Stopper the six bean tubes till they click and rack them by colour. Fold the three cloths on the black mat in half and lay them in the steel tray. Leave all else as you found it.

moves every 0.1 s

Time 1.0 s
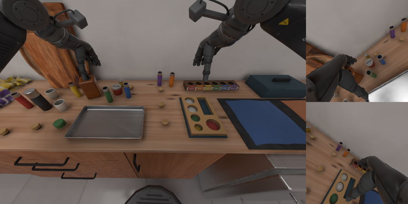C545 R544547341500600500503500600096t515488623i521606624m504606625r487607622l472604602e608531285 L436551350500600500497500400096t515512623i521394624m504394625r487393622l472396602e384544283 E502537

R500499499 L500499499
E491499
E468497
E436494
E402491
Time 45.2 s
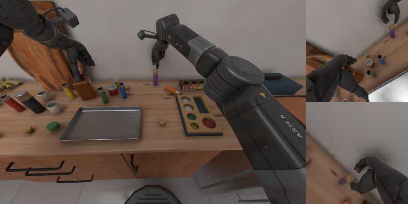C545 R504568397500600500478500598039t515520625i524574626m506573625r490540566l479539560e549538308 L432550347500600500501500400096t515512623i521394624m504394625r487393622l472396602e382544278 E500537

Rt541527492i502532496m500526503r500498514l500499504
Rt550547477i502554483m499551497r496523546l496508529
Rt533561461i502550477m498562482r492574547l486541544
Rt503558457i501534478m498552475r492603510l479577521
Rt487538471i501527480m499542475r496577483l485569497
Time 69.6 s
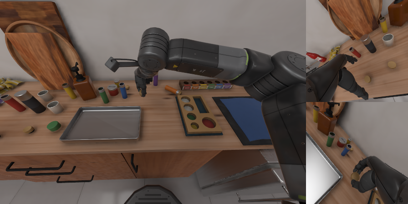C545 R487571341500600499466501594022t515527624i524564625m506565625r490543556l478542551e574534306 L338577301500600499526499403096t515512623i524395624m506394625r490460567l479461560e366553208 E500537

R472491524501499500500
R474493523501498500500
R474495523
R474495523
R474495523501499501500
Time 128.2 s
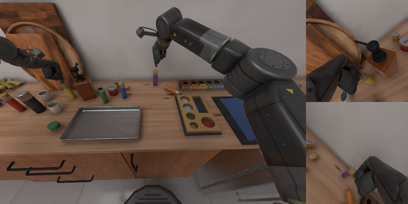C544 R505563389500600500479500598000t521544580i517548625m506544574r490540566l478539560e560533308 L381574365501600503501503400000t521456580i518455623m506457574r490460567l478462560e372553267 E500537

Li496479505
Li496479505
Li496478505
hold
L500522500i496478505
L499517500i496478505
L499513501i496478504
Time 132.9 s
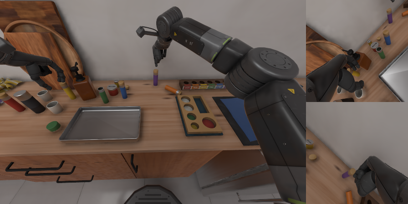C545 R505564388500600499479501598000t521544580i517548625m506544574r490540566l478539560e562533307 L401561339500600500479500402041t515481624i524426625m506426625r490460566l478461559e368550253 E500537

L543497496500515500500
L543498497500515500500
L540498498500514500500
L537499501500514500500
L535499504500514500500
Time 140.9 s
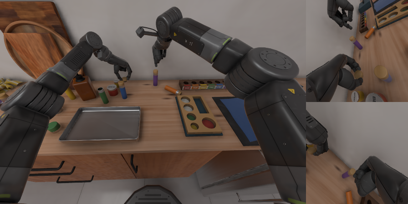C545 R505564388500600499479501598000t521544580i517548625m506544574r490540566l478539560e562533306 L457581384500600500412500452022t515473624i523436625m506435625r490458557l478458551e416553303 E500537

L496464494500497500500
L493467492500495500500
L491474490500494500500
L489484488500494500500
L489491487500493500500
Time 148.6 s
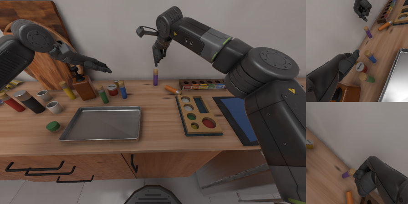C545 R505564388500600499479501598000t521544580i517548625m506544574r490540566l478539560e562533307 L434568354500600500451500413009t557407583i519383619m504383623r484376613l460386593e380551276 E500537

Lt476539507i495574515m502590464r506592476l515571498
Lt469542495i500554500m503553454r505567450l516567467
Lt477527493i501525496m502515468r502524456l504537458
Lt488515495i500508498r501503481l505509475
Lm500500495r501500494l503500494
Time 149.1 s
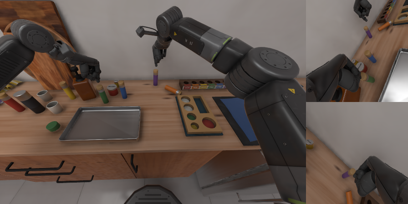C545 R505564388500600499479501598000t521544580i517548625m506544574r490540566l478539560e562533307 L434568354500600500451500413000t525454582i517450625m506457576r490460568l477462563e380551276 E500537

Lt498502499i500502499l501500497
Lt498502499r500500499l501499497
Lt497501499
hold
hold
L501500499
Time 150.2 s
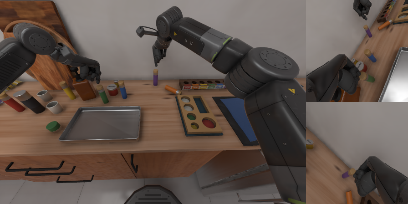C545 R505564388500600499479501598000t521544580i517548625m506544574r490540566l478539560e562533307 L433570355500600499451500413000t521455580i517452624m506456575r490460566l478461560e379552276 E500537

L500505499e498499497
L501505499
L501505499
L501505499
L501505499
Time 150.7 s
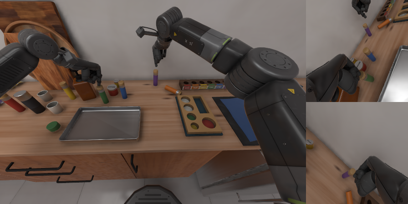C545 R505564388500600499479501598000t521544580i517548625m506544574r490540566l478539560e562533307 L433573355500600500451500413000t521455580i517452624m506456575r490460566l478461560e379552275 E500537

L501506499i499497501
L501508499
L500509499
L500510499
L500511499
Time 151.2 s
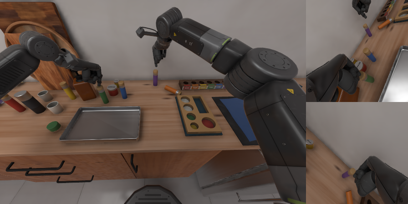C545 R505564388500600500479501598000t521544580i517548625m506544574r490540566l478539560e561533307 L433573356501600501451501413000t521455580i518454624m506456575r490460566l478461560e378553275 E500537

Li499496502
hold
L499510498i499496501
hold
Li499494502
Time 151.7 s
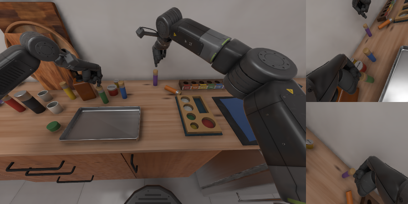C545 R505564388500600499479501598000t521544580i517548625m506544574r490540566l478539560e561533307 L433574356501600501451501413000t521455580i518458621m506456575r490460566l478461560e378553275 E500537

Li498491503
hold
L500511498
L500512498i499494503
L500513498i498490504
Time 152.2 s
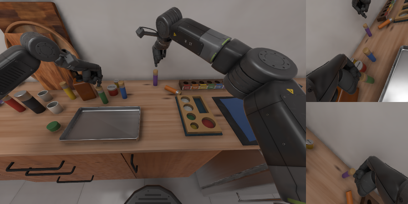C545 R505564388500600500479501598000t521544580i517548625m506544574r490540566l478539560e561533307 L433574356501600501451501413000t521455580i519458621m506456575r490460566l478461560e378553275 E500537

L499515498i499495503
L499516498i499492504
L499517498i499493504
L499516498i498490505
L499516498
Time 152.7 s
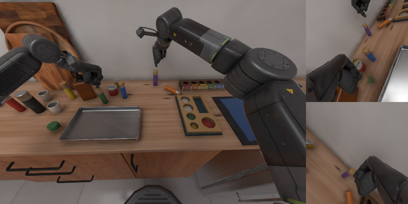C545 R505564389500600500479500598000t521544580i517548625m506544574r490540566l478539560e561533308 L433575356501600500451501413000t521456580i520469615m506456575r490460566l478461560e378554275 E500537

hold
L499513499
Li496483510
hold
Li496482511
L499511499i496481511
L499509499
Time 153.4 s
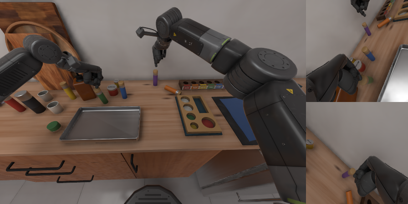C545 R505564389500600500479500598000t521544580i517548625m506544574r490540566l478539560e561533308 L433576356501600500451500413000t521456580i521470614m506456575r490460566l478461560e378554275 E500537

hold
Li496480511
L500510499i496480511
Li496480510
Li496480509
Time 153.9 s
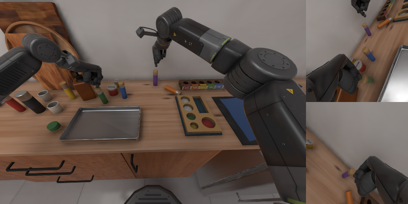C545 R505564389500600500479500598000t521544580i517548625m506544574r490540566l478539560e561533308 L433575356501600500451500413000t521456580i520467616m506456575r490460566l478461560e378554275 E500537

L499512499i496480509
L499511499i496480509
L499509498
L499508498
hold
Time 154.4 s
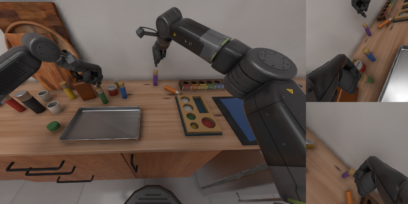C545 R505564389500600500479501598000t521544580i517548625m506544574r490540566l478539560e561533307 L433574356501600500451501413000t521456580i519461619m506456575r490460566l478461560e378553275 E500537

Li496484507
Li497489505
Li497487505
Li498493503
Li498490505
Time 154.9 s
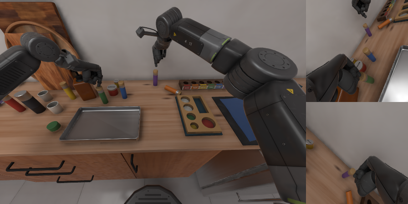C545 R505564388500600500479500598000t521544580i517548625m506544574r490540566l478539560e561533307 L433574356501600501451501413000t521456580i518457621m506456575r490460566l478461560e378553275 E500537

Li499496503
L500510498i498494503
L499509498i499496502
L499507498i499495503
L500505498i499494503
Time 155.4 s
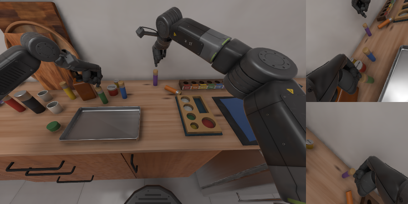C545 R505564388500600499479501598000t521544580i517548625m506544574r490540566l478539560e561533307 L433574355501600500451501413000t521456580i519463619m506456575r490460566l478461560e378553275 E500537

L500503498
L500501499
L500499499i498493503
L501498498
L501496498i499497501
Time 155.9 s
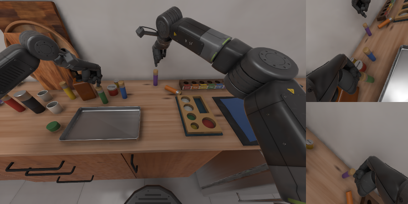C545 R505564388500600499479501598000t521544580i517548625m506544574r490540566l478539560e562533307 L433574355501600500451500413000t521456580i518457622m506456575r490460566l478461560e379553275 E500537

L501494498i499498501
L501491499
L502490499i500498501
L502490499
L501490499i500499501
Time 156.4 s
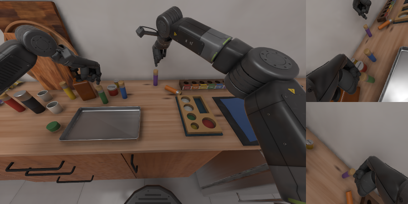C545 R505563388500600500479501598000t521544580i517548625m506544574r490540566l478539560e562533307 L433570355500600500451500413000t521456580i518454624m506456575r490460566l478461560e379552275 E500537

L501490499
L501491499i500499500
hold
hold
hold
Li499498501
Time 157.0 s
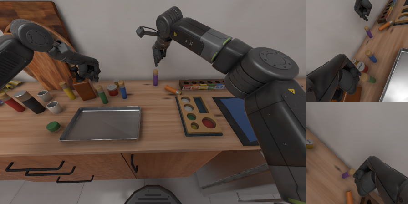C545 R505564388500600499479501598000t521544580i517548625m506544574r490540566l478539560e562533307 L433567355500600500451500413000t521456580i518454624m506456575r490460566l478461560e380551276 E500537

hold
hold
Rt500500502i500503501
Rt499498517i499517504m500501511
Rt497481538i501537504m499511533
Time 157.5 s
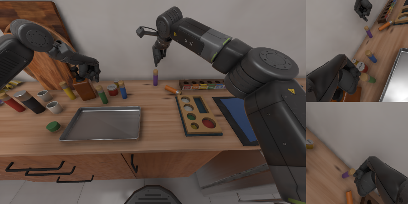C545 R505564388500600499479501598000t520544586i517554626m506544578r490540566l478539560e562533307 L433567355500600500451500413000t521456580i517452625m506456575r490460566l478461560e380551276 E500537

Rt496458539i504545500m499541546
Rt496449523i506537496m501555535l501500500
Ri506522495m501547515
Rt499482498m501526502
hold
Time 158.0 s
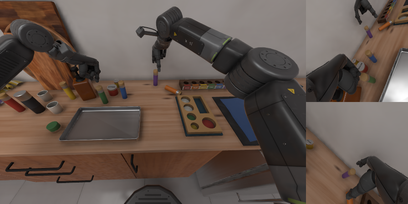C545 R505564388500600499479501598096t515490624i523601626m506603626r490540566l479539560e562533307 L433568355500600500451500413000t521456580i517452625m506456575r490460566l478461560e380551276 E500537

hold
Rt499500500i500502499m501500500
R501500500t500506501i500497500m500494500 L499497496500499500500
R501500501t500511501i500492499m500488500 L496494492500498500500
R501501502t500511501m500488500 L493491487500497500500
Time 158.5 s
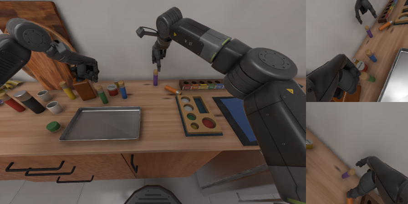C545 R505564389500600499479501598084t515497624i523593627m506597625r490540566l479539560e561533307 L432567353500600499452500412000t521456580i517452625m506456575r490460566l478461560e379550275 E500537

R500502502t500512500i500496498m500488500 L490489483500496500500
R500503504t500512500i500493499m500488500 L487487480500495500500
R500504505t500511500i500488500m500488500 L484486478500495501500
R501504506t500512500i500487500m500488500 L483486479500495500500
R501504506t500501500i500499500m500499500 L482488480500494500500
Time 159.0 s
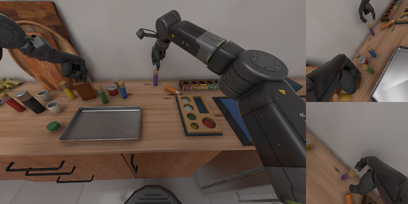C545 R504566391500600499479501598050t515514625i523579625m506579625r490540566l479539560e558534307 L425561344500600500459500409000t521456580i517452625m506456575r490460566l478461560e374549268 E500537

R500504506t500505499i500498500m500498499r500500499l500501499 L480490482500494500500
R500504506t500502500i500495500m500496500r500501500l500501500 L479492483500494501500
R500504507501501500500t500504500i500495500m500495500r500500501 L478494485500494500500
R501504507501502500500t500501500i501500500m500499500r500500501 L478494486500494500500
R501504506t500507499i500498500m500498499r500500499l500500499 L476495486500494500500
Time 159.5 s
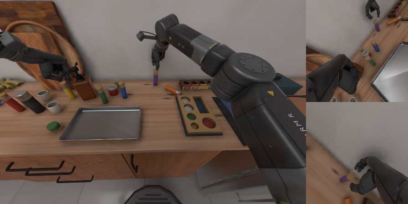C545 R504568395500600500480500598044t515517624i524577625m506576625r490540566l478540560e554536308 L414558337500600500469500405000t521456580i517452625m506456575r490460566l478461560e370549258 E500537

R501504505500502501500t500501500i500498500m500499500r499500500l500499500 L476495486500494500500
R501505504t500503500m500498500r500500499 L474495486500494500500
R501505503500501500500t500498500m500500501r500500501 L474496487500494500500
R500506501t500499500 L473496488500494501500
R501506500m500501500 L472496489499494501500
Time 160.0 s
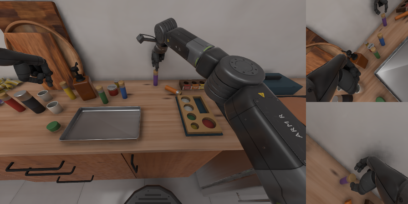C545 R504572398500600500482500598041t515519624i523575625m506575626r490540566l478539560e550537308 L400557331500600500479500402000t521456580i517452625m506456575r490460566l478461560e367550249 E500537

R502507499 L471496490499494500500
R502506499 L471496491500494500500
R501506498 L472497493500494500500
R501506498 L474498494500495501500
R501506499 L478498496500496500500
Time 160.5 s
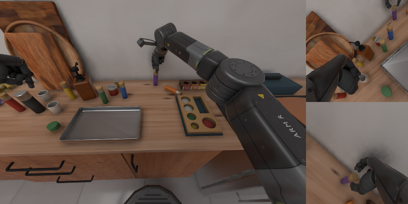C545 R504575398500600500482500598041t515519624i523575625m506575625r490540566l478539560e552539308 L387556328500600499488500401000t521456580i517452625m506456575r490460566l478461560e365551243 E500537

R501505499 L482498496500496500500
R501503498 L487498497
L491499498500498501500
L495499499
R502499499
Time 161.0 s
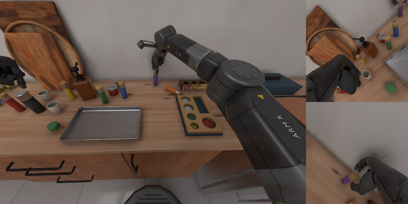C545 R504577398500600500482500598041t515519624i523575625m506575625r490540566l478539560e552540309 L381556327500600499492499400000t521456580i517452625m506456575r490460566l478461560e365551241 E500537

hold
R501499499
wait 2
Rt500504500i500495500m500495500
hold
Rt500504500i500495500m500495500
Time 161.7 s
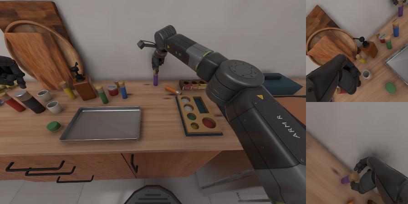C545 R504577398500600500482500598034t515522624i523571625m506571625r490540566l478539560e552540309 L381556327500600499492499400000t521456580i517452625m506456575r490460566l478461560e365551240 E500537

Rt500503500i500495500m500495500
Rt500503500i500495500m500495500
Rt500503500i500495500m500495500
Rt500504500i500495500m500495500
Rt500499500i500495500m500495500
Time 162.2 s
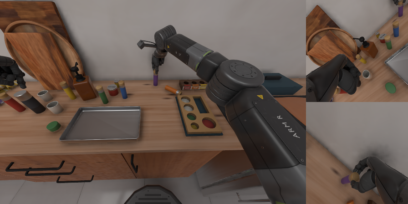C545 R504577398500600500482500598024t515525624i524564626m506564626r490540566l478539560e552540309 L381556327500600499492499400000t521456580i517452625m506456575r490460566l478461560e365551241 E500537

Rt500503499i500499499m500499499
Rt500509498i499498499m500498498r500500498l501501498
Rt501516497i499496499m500496498r500500497
Rt501515497i499494498m500494498r500500497l501501497
Ri499492498m500493498r500500497
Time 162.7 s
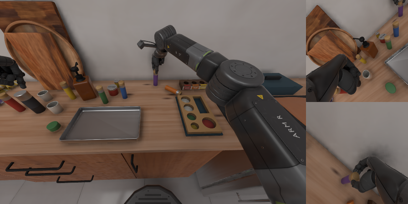C545 R504577398500600500482500598022t515527624i524564625m507564625r490540563l479540557e552540309 L381556327500600499492499400000t521456580i517452625m506456575r490460566l478461560e365551241 E500537

Rr500500497l501500498
Rr500500497l500500498
Rr500500497l500500498
hold
Rm499493497r500501497l500501498
R501495498
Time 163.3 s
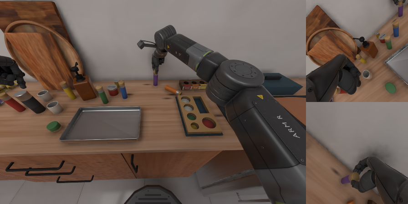C545 R504577398500600500482500598022t515527624i524564625m506564625r490540559l479540554e552540309 L381556327500600499492499400000t521456580i517452625m506456575r490460566l478461560e365551241 E500537

R502490498
R502485497r500501498l500501498
R503483497
R506483496
R511482496500501500500r499502499
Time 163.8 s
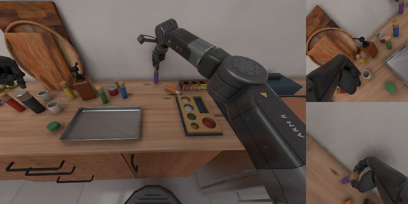C545 R505571397500600500482500598022t515527624i524564625m506564625r490542556l478542551e552537308 L381556327500600499492499400000t521456580i517452625m506456575r490460566l478461560e365551240 E500537

R520482494500502500500
R528483493
R536484493500503501500
R541486494500503501500
R543489494500503500500
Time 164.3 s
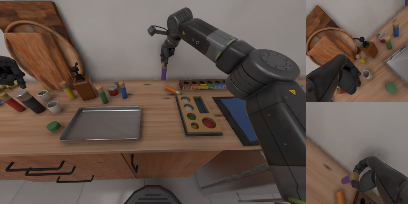C545 R518563395500600500486500599022t515527624i524564625m506564625r490543556l478542551e565533307 L381556327500600499492499400000t521456580i517452625m506456575r490460566l478461560e365551240 E500537

R542493495500503500500
R540495496500503500500
R538497497500503500500
R536498498500503500500
R537499498500503500500
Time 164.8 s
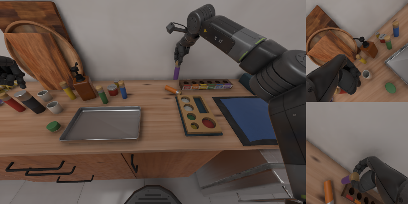C545 R537562394500600500491500600022t515527624i524564625m506564625r490543556l478542551e579533304 L381556327500600499492499400000t521456580i517452625m506456575r490460566l478461560e364551240 E500537

R538499498500503500500
R537499498500503500500
R537499498500504500500
R537499498500504500500
R538499498500503500500
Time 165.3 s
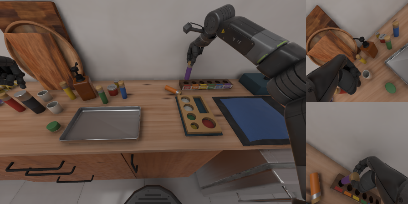C545 R555562394500600500497500600022t515527624i524564625m506564625r490543556l478542551e589534301 L381556327500600499492499400000t521456580i517452625m506456575r490460566l478461560e364551240 E500537

R538499498500503500500
R538499498500503500500
R538499498500504500500
R538499499500503500500
R539500499500503500500
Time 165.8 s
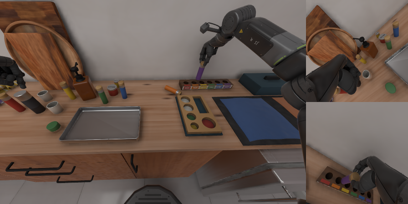C545 R573562393500600500502500600022t515527624i524564625m506564625r490543556l478542551e596535297 L380556327500600499492499400000t521456580i517452625m506456575r490460566l478461560e364551240 E500537

R538500499500503500500
R538499498500503500500
R537499498500503500500
R538499498500503500500
R537500499500503500500
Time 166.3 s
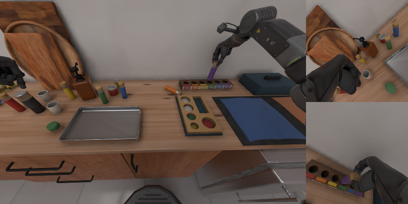C545 R591562393500600500507500600022t515527624i524564625m506564625r490543556l478542551e601536295 L380556327500600499492499400000t521456580i517452625m506456575r490460566l478461560e364551240 E500537

R536500500
R531501500500502499500e499492498
R522501499501502499500e501489497
Le500499499
hold
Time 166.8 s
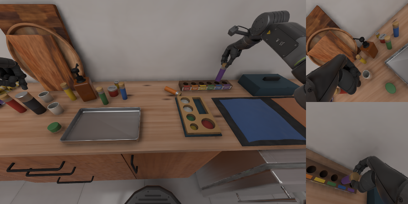C544 R603564394500600501510499599022t515527624i524564625m506564625r490543556l478542551e601535294 L380557328500600500492500400000t521456580i517452625m506456575r490460566l478461560e364551240 E500537

R501502499
L501497500
hold
hold
Rt501514496m500494498
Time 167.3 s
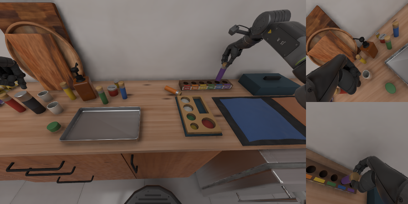C545 R603563394500600500510500599022t515527624i524564625m506564625r490543556l478542551e601535294 L381556327500600499492499400000t521456580i517452625m506456575r490460566l478461560e364551240 E500537

hold
hold
hold
R502499499500503501500
R505499499500507501500
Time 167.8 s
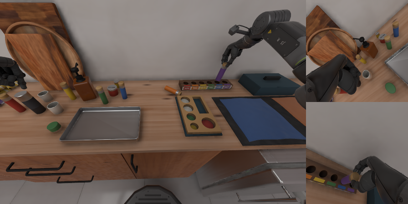C545 R603564394500600500511500599022t515527624i524564626m506564625r490543556l478542551e601535294 L380556327500600499492499400000t521456580i517452625m506456575r490460566l478461560e364551240 E500537

R508499499500510500500
R510499499500512500500
R512499500500513500500
R514500500500513500500
R516501501500511500500
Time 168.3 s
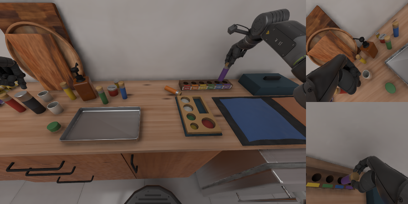C545 R608564394500600500530500595022t515527624i524564626m506564625r490543556l478542551e600534295 L381556327500600499492499400000t521456580i517452625m506456575r490460566l478461560e364551241 E500537

R517501501500510500500
R518502501500510500500
R519503501500509500500
R515503501500507500500
R512502500500504500500
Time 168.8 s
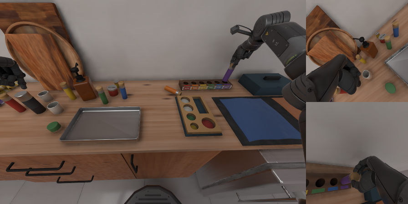C545 R616565396499600500545500589022t515527624i524564626m506564625r490543556l478542551e595535298 L381556327500600499492499400000t521456580i517452625m506456575r490460566l478461560e364551240 E500537

R506500500500502500500
hold
hold
hold
hold
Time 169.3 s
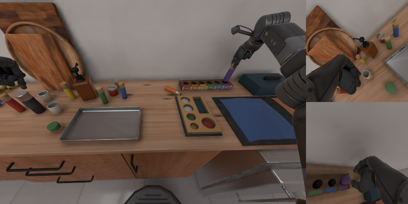C545 R618566396499600500546501589022t515527624i524564626m506564625r490543556l478542551e593535299 L381556327500600499492499400000t521456580i517452625m506456575r490460566l478461560e364551240 E500537

R501500498
R502502499
R502503499
R501504500
R501503499
